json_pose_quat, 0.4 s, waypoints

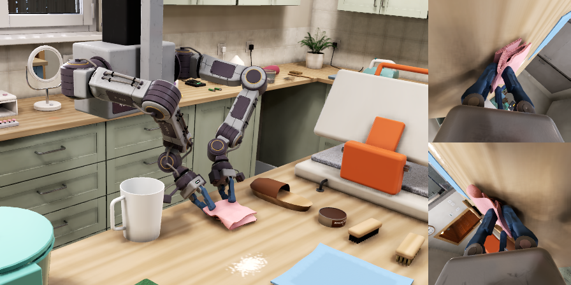R 373 -29 27, 76 13 -64, -65 15 -74, 8. L 388 56 27, 63 -44 -64, 65 -15 74, 8. Base. Camera 1154 -1129 671, -55 78 -31, 80 59 6
{"right": {"position": [0.373, -0.029, 0.027], "rotation": [0.357, -0.612, 0.667, -0.230], "gripper": 0.008}, "left": {"position": [0.388, 0.056, 0.027], "rotation": [0.399, 0.742, 0.518, 0.147], "gripper": 0.008}, "base": [0.000, 0.000, 0.000]}

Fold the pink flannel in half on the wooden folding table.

{"right": {"position": [0.377, -0.030, 0.031], "rotation": [0.356, -0.611, 0.668, -0.230], "gripper": 0.031}, "left": {"position": [0.391, 0.055, 0.032], "rotation": [0.398, 0.743, 0.518, 0.147], "gripper": 0.031}, "base": [0.000, 0.000, -0.001]}
